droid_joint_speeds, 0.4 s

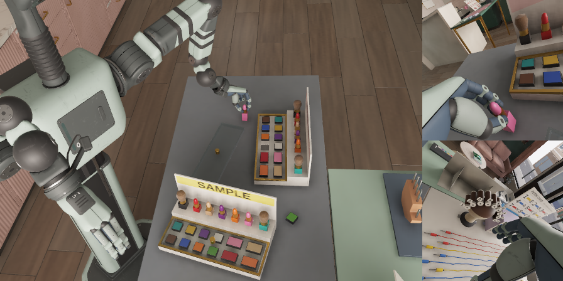R joints 155 39 63 113 73 -16 -19, 462 -187 449, 0 0 -100, 100 0 0, 81, tips 13 -10 103, 18 89 104, 3 90 105, -11 90 102. L joints 151 71 -76 118 -50 41 -21, 186 555 50, 36 -9 -93, -23 -97 0, 10, tips 13 -29 104, 20 -51 105, 6 -52 105, -8 -34 53. Torso joints 816. Base. Camera 938 -328 1120, -51 47 -72, 75 65 -10

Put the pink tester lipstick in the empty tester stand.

[0.00, 0.00, 0.00, 0.00, 0.00, 0.00, 0.00, 0.00, 0.000, 0.000, 0.000, 0.000, 0.000, 0.000, 0.000, 0.000, 0.000, 0.000, 0.000, 0.000, -0.02, -0.25, -0.06, 0.20, -0.04, 0.00, 0.07, 1.00, 0.000, 0.003, 0.001, -0.001, 0.004, -0.001, -0.002, 0.005, -0.002, 0.000, 0.000, -0.007, 0.000, 0.000, 0.000, 0.000]
